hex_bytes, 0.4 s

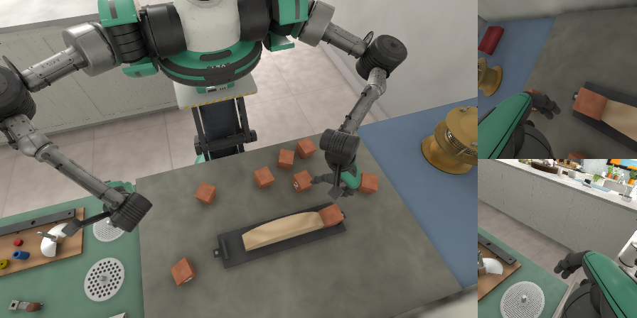R -361 619 204, -39 91 -12, -49 -10 86, 77, tips 15 1 124, 24 93 126, 6 93 125, -10 40 66, -21 39 60. L 259 627 273, -24 96 16, -94 -27 22, 78, tips 15 0 124, 24 -93 126, 6 -93 126, -10 -40 66, -22 -39 60. Base. Camera 759, -1 86 51, 100 1 0

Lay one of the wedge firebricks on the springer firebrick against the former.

80080080080080080033480080080080080080080080080080080080080080080077D8E88FA8AA6B04BF2F7800800800800800800800800800800800800800800800800800800
